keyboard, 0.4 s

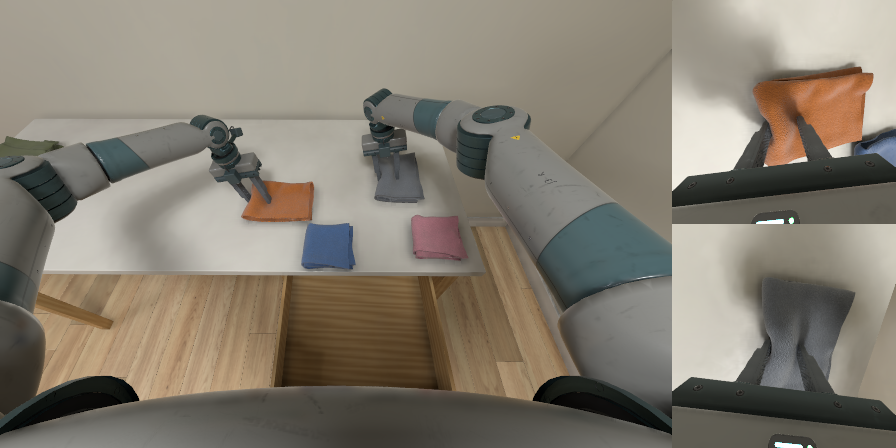R 179 647 649, 24 97 -1, 97 -24 -5, 49. L -243 647 542, 24 97 -1, 97 -24 -3, 48. Base. Head 0 55. Camera 1488, 0 82 57, 100 0 0

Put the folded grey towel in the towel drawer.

R> d3 l3 x7 L> d3 r1 l2 x7
